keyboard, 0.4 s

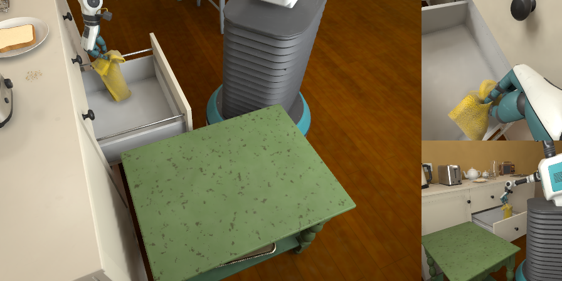R -433 769 1010, 27 94 19, -59 32 -74, 0, tips 4 36 124, 18 47 124, 6 45 63, -10 43 56, -22 42 51. Camera 1383, 0 80 60, 100 0 0

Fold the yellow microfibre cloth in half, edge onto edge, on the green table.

> d21 f35 s47 k7 q2 j4
